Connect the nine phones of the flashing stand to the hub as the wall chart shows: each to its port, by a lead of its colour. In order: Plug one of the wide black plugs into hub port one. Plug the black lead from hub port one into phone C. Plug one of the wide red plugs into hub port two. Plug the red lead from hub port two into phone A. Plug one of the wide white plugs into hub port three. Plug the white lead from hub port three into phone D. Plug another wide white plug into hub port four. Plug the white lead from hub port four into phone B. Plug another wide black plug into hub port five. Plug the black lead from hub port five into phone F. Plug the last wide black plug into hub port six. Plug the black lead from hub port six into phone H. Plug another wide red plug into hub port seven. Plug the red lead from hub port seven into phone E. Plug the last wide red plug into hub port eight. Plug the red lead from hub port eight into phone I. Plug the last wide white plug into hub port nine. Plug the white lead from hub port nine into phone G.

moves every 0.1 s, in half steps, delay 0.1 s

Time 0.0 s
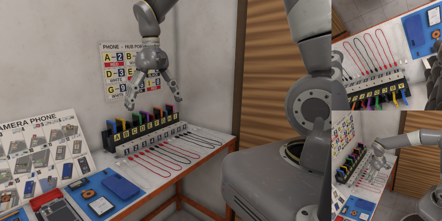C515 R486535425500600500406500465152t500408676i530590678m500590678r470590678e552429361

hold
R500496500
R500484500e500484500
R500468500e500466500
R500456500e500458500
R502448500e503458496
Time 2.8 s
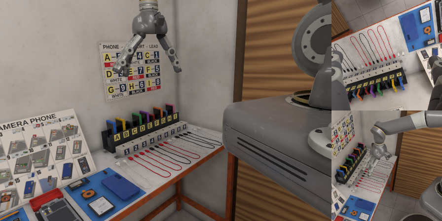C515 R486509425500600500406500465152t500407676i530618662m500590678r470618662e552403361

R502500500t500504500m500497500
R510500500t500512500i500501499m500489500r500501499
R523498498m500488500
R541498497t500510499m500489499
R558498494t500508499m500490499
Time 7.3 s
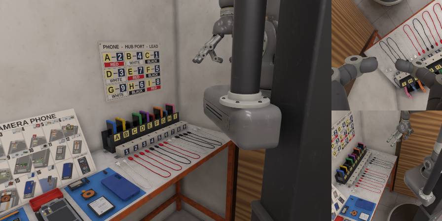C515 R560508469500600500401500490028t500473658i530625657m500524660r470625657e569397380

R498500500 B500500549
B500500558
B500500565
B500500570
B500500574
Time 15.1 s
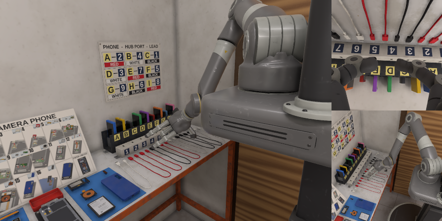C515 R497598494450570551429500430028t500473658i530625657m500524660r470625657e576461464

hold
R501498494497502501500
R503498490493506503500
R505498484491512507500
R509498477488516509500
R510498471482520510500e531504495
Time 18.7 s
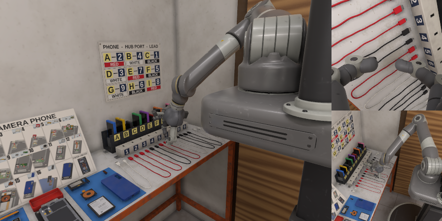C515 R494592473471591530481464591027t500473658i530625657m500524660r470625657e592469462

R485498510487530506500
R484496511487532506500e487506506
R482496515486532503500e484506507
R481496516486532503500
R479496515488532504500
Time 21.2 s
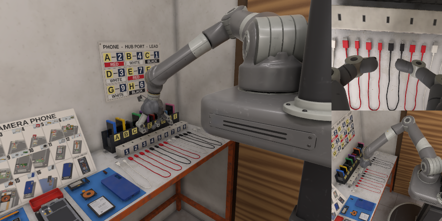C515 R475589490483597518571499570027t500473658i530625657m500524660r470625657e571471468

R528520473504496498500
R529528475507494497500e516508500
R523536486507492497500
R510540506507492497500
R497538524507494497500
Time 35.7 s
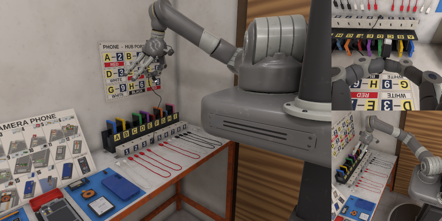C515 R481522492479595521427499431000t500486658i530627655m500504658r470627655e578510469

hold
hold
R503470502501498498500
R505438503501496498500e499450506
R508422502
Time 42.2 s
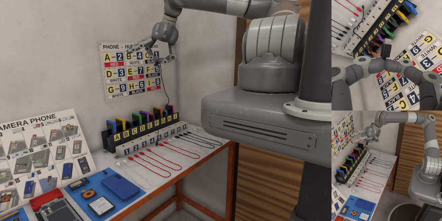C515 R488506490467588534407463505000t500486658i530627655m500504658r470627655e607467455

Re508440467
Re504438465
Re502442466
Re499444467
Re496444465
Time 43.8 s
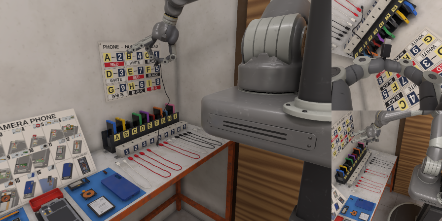C515 R488506490466588534407463505000t500486658i530627655m500504658r470627655e604433435

R501516498505496503500e517526515
R501528498510494503500e524540522
R503540499514490504500e526542518
R501552498519486504500e528540512
R502558497520486505500e528542512
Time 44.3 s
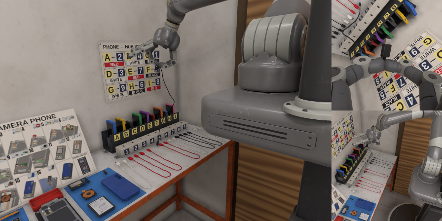C515 R488512490462585538408461497000t500486657i530627655m500504658r470627655e609440438

R504560498520484505500
R504560498521484503500e522534506
R502554497520488502500e515528507
R500544496517490503500
R501532498512492503500
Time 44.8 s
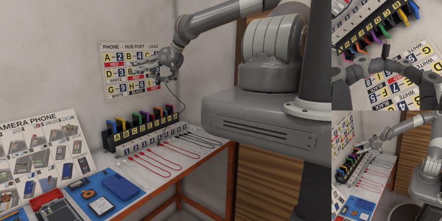C515 R489528489454575547411460477000t500486657i530627655m500504658r470627655e615451441

R503520499508496502500
R500508500
hold
R500500500
hold
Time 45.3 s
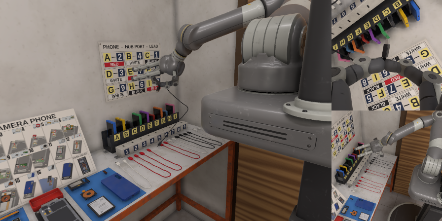C515 R489533489451571550413460471000t500486657i530627655m500504658r470627655e617457443

hold
hold
Re496486495
Re486462489
R500500500500498500500e480446483
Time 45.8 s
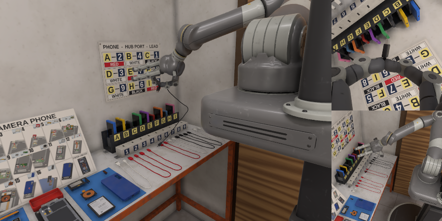C515 R489533489451571550413460471000t500486657i530627655m500504658r470627655e617455443

Re477442479
Re475446480
Re473448479
Re470450480
Re468452479
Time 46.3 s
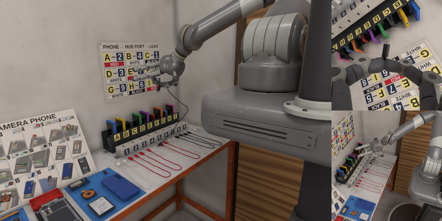C515 R489533489450571550413460470000t500486657i530627655m500504658r470627655e610440438

Re468456479
Re468458479
Re473466484
hold
hold
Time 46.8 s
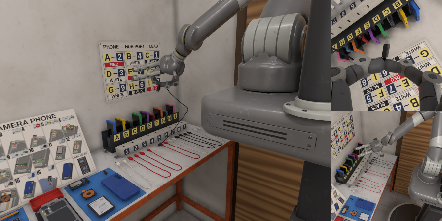C515 R489533489450571550413460470000t500486657i530627655m500504658r470627655e602429432

hold
hold
Re493494496
Re474472485
Re454454472
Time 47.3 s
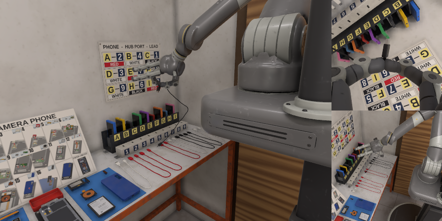C515 R489533489450571550413460470000t500486657i530627655m500504658r470627655e601428432

R499500497e447450468
Re449456469
Re453464474
Re456470476
Re460474478
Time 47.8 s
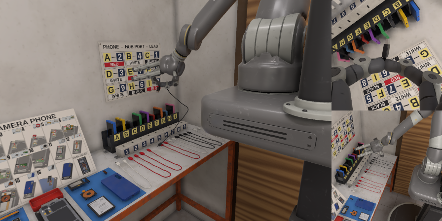C515 R489533489450571550413460470000t500486657i530627655m500504658r470627655e589416424

Re461478479
Re465480481
Re468484483
Re470486484
Re470486484
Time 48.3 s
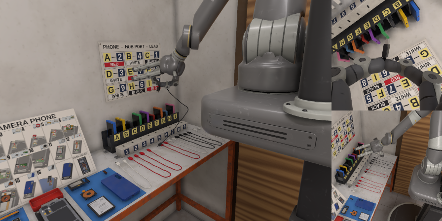C515 R489533489450571550413460470000t500486657i530627655m500504658r470627655e579410419

Re472488485
Re473490486
Re475490487
Re475490487
Re475492487
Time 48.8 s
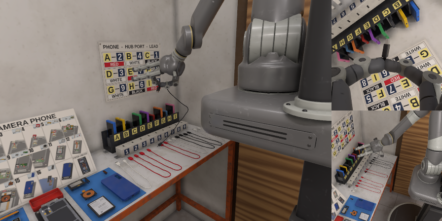C515 R489533489450571550413460470000t500486657i530627655m500504658r470627655e572407415

Re475492487
Re475492487
Re475494487
Re473494486
hold
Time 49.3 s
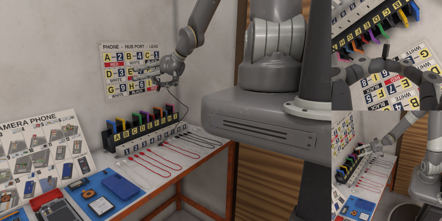C515 R489533489450571550413460470000t500486657i530627655m500504658r470627655e565405412

hold
hold
hold
hold
R501506498500498496500
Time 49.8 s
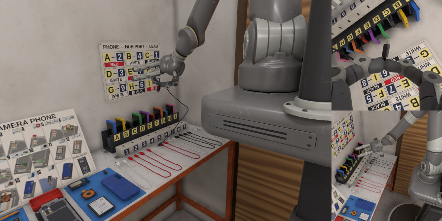C515 R489533489450571550413460470000t500486657i530627655m500504658r470627655e563405411

R504516498500496493500
R506526494500490488500
R507536492500486484500
R511546490501482479500
R512554488500480477500
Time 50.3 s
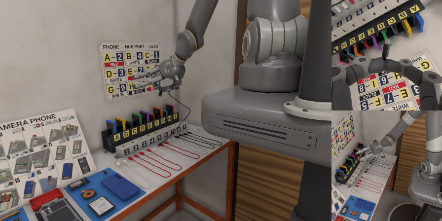C515 R490540488454576546413470462000t500486657i530627655m500504658r470627655e561406414

R515556486499480474500
R520554482497478475500
R523552477495478474500
R529550475492480474500
R530550474491478476500
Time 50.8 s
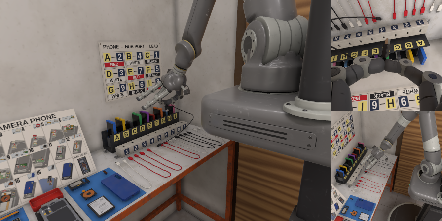C515 R496556482465587535418489444000t500486657i530627655m500504658r470627655e553409420

R533550473491478476500
R534552471492482479500
R533556468491486483500
R535562465494490487500
R538564464497494493500
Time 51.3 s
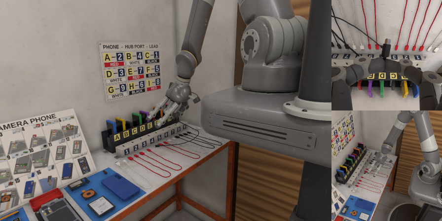C515 R506571474477595522428499431000t500486657i530627655m500504658r470627655e548414427

R536566463499498497500
R536568463
R531560467
R528550473
R521536480
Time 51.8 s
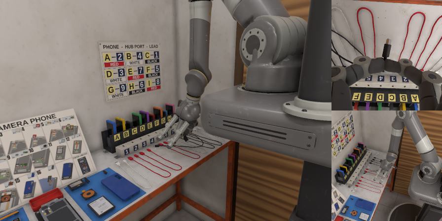C515 R515589464479595521429500429000t500486657i530627655m500503658r470627655e535424436

R513522487
R506510494
hold
R500500500
hold
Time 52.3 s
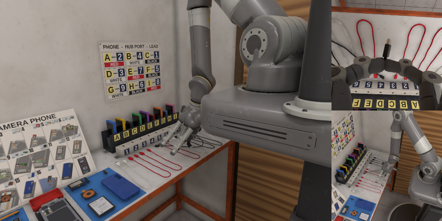C515 R518593462479595521429500429000t500486657i530627655m500503658r470627655e532429440

hold
hold
hold
R497500505503500502500
R492502514506498506500
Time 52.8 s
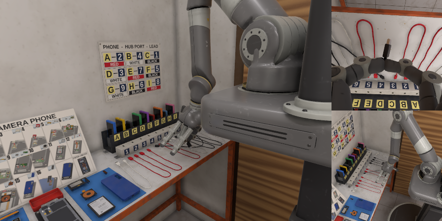C515 R517593462479595522429500429000t500486657i530627655m500503658r470627655e531429440

R488504521511498509500
R486506527517498515500e503524523
R485508526523496521500
R487508522526496523500
R491510515528496524500
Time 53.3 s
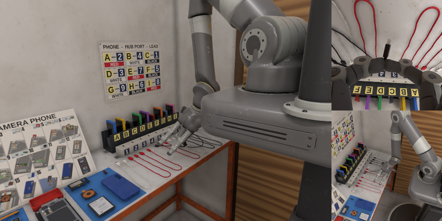C515 R513595469466587534431501428000t500486657i530627655m500503658r470627655e532434445

R493510508528494524500
R498510499529494522500
R503510490529496522500
R507510481529496525500
R512510472529496525500
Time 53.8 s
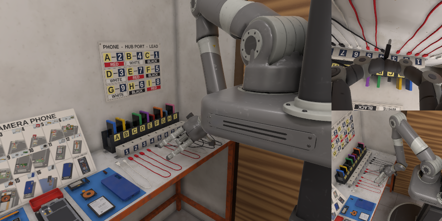C515 R512597469448567553433507426000t500486657i530627655m500503658r470627655e538453459

R518512462529496522500
R523512453527498521500
R533514445522498518500
R540518440518498513500
R545524441511498509500
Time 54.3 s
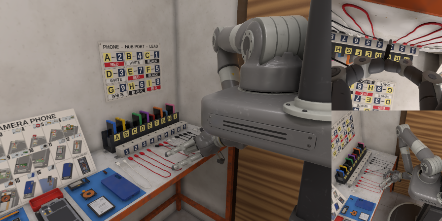C515 R519600458437544564434512426000t500486657i530627655m500503658r470627655e561487471

R547530444
R539540458498500499500
R526552472492500493500
R509562489488500488500
R499570502485500486500
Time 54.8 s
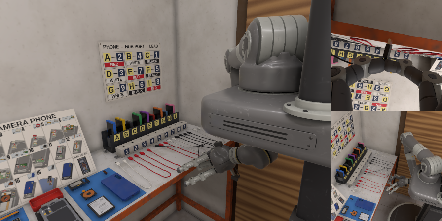C515 R529611446437545564434512426000t500486657i530627655m500503658r470627655e574508470

R493574508484500484500
R490572508486500485500
R490566508487500487500
R493560508489500491500
R495550504494500494500
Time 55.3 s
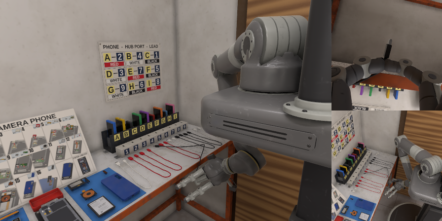C515 R527631448443559557436511424000t500486657i530627655m500503658r470627655e560513470

R498538503
R499524502
R499514502498500499500
R500508500
hold
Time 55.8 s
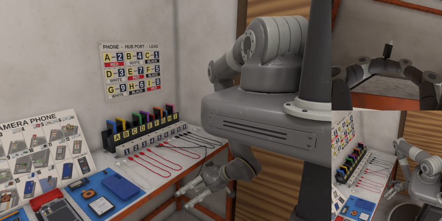C515 R526640449444561556436511424000t500486657i530627655m500503658r470627655e556518468

hold
hold
hold
hold
hold
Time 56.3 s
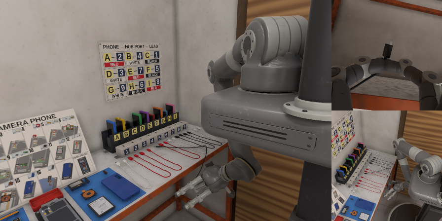C515 R526640449444561556436511424000t500486657i530627655m500503658r470627655e556518468

hold
hold
hold
hold
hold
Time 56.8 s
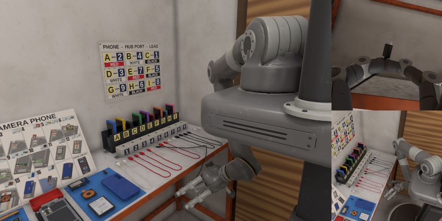C515 R526640449444561556436511424000t500486657i530627655m500503658r470627655e556518468

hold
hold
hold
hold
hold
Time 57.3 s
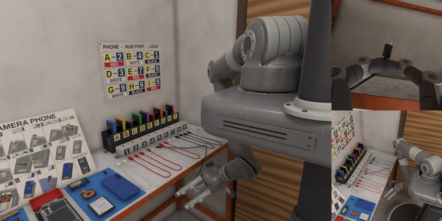C515 R526640449444561556436511424000t500486657i530627655m500503658r470627655e556518468

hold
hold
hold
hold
R506502506
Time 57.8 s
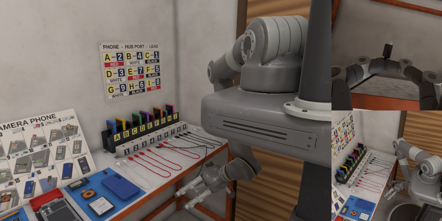C515 R526640449444561556436511424000t500486657i530627655m500503658r470627655e556518468

R513508513
R522514522
R527516528
R529516529
R531518530
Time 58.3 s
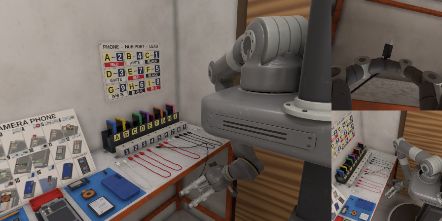C515 R531643454444561556436511424000t500486657i530627655m500503658r470627655e557518468

R531518530
R531518530
R531518530
R529516529
R522512522
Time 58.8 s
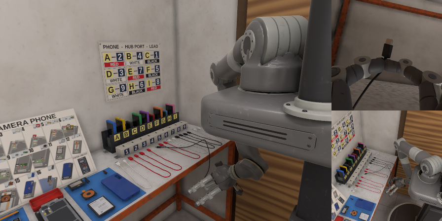C515 R540648462444561556436511424000t500486657i530627655m500503658r470627655e559519468

R515508514
R509504508
R503502502
hold
hold
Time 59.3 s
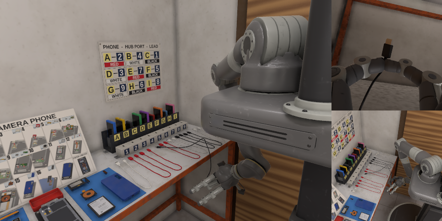C515 R543650465444561556436511424000t500486657i530627655m500503658r470627655e560520468

hold
Rt500499501i500498502m500505501r500498502
Rt500489502m500522502
Rt500480503m500532502
Rt500484502m500521502
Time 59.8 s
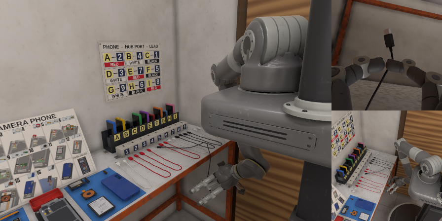C515 R543650465444561556436511424008t500482658i530625657m500514659r470625656e560520468

Rt500491501m500508501
Rm500499500
Rt500500499
Rt500501499
hold
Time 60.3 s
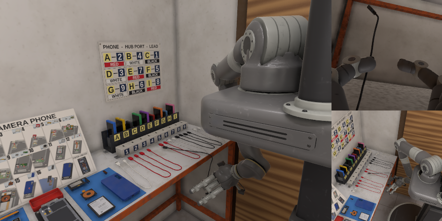C515 R543650465444561556436511424035t500470659i530625657m500528660r470625657e560520468

hold
hold
hold
hold
hold
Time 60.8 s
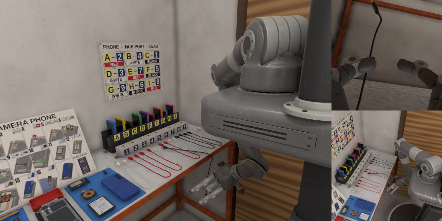C515 R543650465444561556436511424034t500471658i530625657m500528660r470625657e560520468

R505500496t500502500m500497500
R511500490t500501499m500497499r500499501
R518496485497496498500t500506497i500497503m500490496r500497503
R521492485493490496500t500501499i500499500m500497499r500499500
R518488490490484494500t500505498i500497502m500492497r500497502
